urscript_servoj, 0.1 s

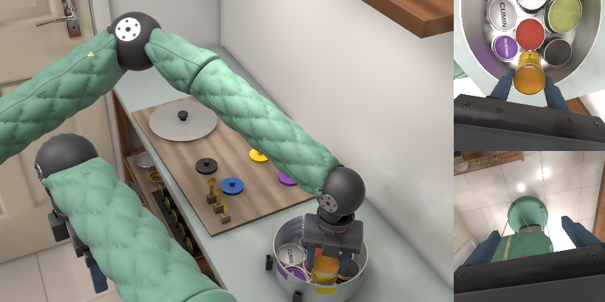R joints 130 45 -87 144 -48 86 -82, 348 -101 261, 0 0 -100, 0 -100 0, 110. L joints 118 4 -118 82 122 -71 119, 788 -187 94, 0 0 -100, 79 -61 0, 53. Torso joints 467. Base. Camera 283 -725 975, 35 69 -63, 89 -45 1
servoj([2.2761, 0.7789, -1.5124, 2.5057, -0.8327, 1.4997, -1.4282]) # right
rq_move(0) # right
servoj([2.0518, 0.0613, -2.0543, 1.4384, 2.1314, -1.2349, 2.0727]) # left
rq_move(133) # left
set_torso([0.467])
set_base([0.000, 0.000, 0.0000])

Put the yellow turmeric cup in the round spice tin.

servoj([2.2764, 0.7788, -1.5122, 2.5065, -0.8324, 1.4994, -1.4275]) # right
servoj([2.0297, 0.0526, -2.0828, 1.4490, 2.1163, -1.1920, 2.0814]) # left
rq_move(155) # left
set_base([0.000, 0.000, 0.0002])
